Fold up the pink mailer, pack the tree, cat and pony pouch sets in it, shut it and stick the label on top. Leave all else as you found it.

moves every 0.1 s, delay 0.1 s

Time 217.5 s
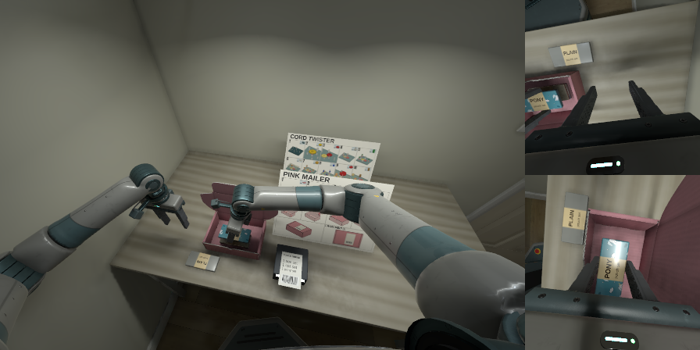C548 R467687339475597504519501598057e569615327 L415673341500600500402500519070e363613274

R501517498
R501508499
hold
hold
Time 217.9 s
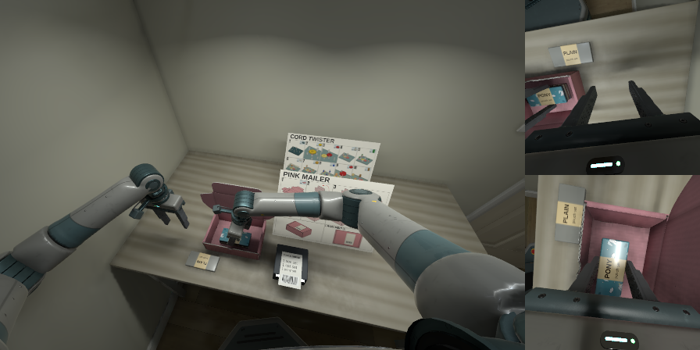C548 R467694339475597505519500598057e568618324 L415673341500600500402500519070e363613274

hold
hold
R501499499500500500513
hold
hold
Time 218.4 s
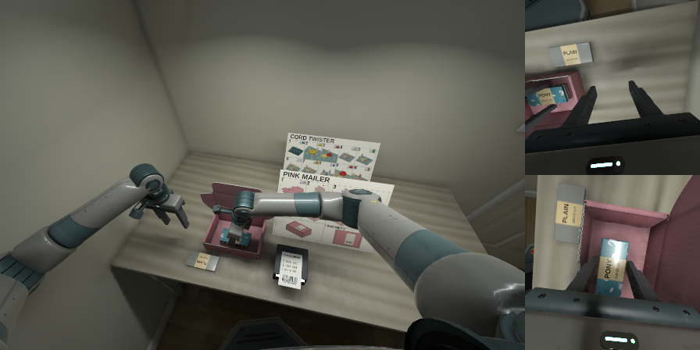C548 R467695339475597505519500598071e568618324 L415673341500600500402500519070e363613274

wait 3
R501491499
R501476497
R501458496501499500500
R501443493501496499500
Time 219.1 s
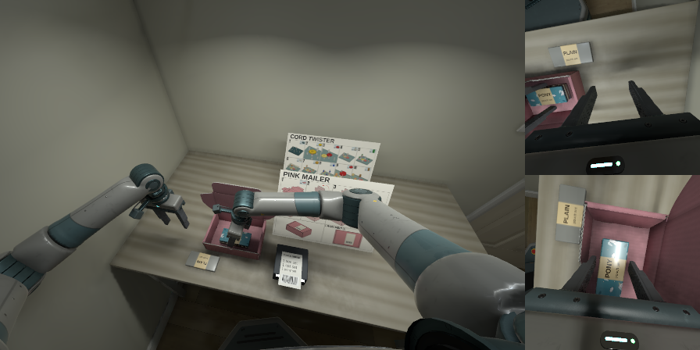C548 R467693339475597505519500598070e568617325 L415673341500600500402500519070e363613274

R502439491501491498500
R504443488501484497500
R507452487502479497500
R508457487502477496500
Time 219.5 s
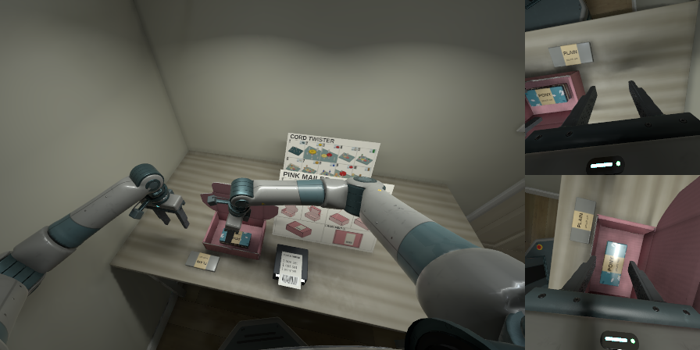C548 R468675336476597504512499599070e569609330 L415673341500600500402500519070e363613274

R508461487502476496500
R508462488502475496500
R508462490502475496500
R508462493502475496500
